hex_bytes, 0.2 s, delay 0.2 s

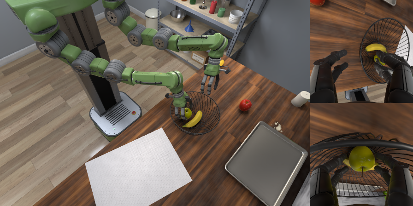R 167 859 511, 34 92 -17, 44 0 90, 69, tips 19 -43 147, 18 42 147, -18 42 146, -18 -42 146. L 299 773 609, -2 89 -45, -62 -37 -70, 69, tips 18 43 147, 18 -42 147, -18 -42 147, -18 42 147. Camera 922, -1 83 56, 100 1 0

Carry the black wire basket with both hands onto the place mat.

77B7D260881682C91F733800800800800800800800800800800800800800800800800800800724800800800800800800800800800800800800
